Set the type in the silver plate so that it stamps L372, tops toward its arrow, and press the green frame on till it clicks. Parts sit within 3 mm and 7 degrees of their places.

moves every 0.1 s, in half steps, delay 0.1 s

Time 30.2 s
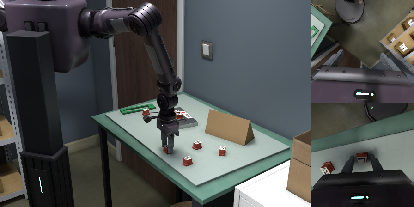C522 R510694592500600500459500591047e491557566 L358602734500600500405500531110e297517690

R498498498500500500500
R498498500500500500464
hold
hold
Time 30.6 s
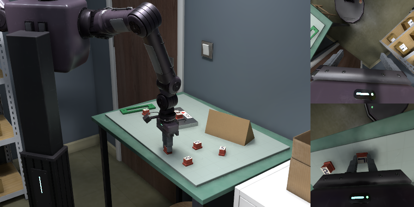C522 R510694592500600500459500591026e491557566 L358602734500600500405500531110e297517690

R498500498
hold
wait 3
R498484502500498500500
R501470512500492500500
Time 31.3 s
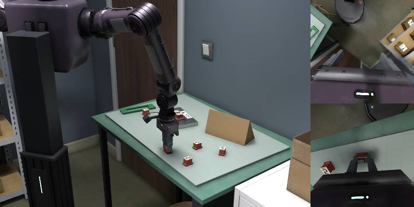C522 R510694593500600500458500591026e491557566 L358602734500600500405500531110e297517690

R509466535498480500500
R514470561498468498500
R522476581498452498500
R526482590496442496500e547512535
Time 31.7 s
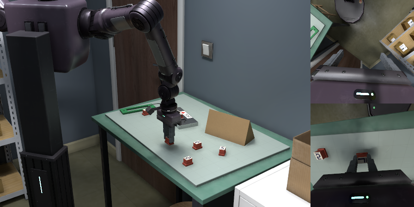C522 R513687602501600499442501581026e492553568 L357602734500600500405500531110e297517690

R527488594496436496500e551522541
R527490592498432494500e547524541
R524494589498430494500
R524496589498430494500
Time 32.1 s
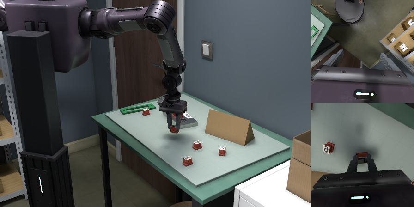C522 R519685623505600498410506543026e503557577 L358602734500600500405500531110e297517690

R524494591500432494500
R524490591500434494500
R522486587500442494500
R520484579502452496500
